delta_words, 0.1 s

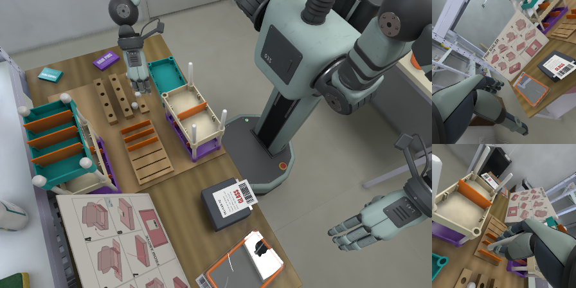R -160 590 469, 2 100 1, 21 1 -98, 4, tips 12 30 105, 18 49 106, 3 45 105, -10 41 102. L 299 458 71, 0 100 0, 84 0 54, 81, tips 13 10 103, 18 -89 104, 3 -89 105, -11 -90 102. Base. Camera 1576, 7 90 44, 100 -8 0

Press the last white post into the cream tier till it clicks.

R right 33 up 21 away 2 tipright 1 close 4t503512496i499491497m500498499r500500500 L right 0 B500500500
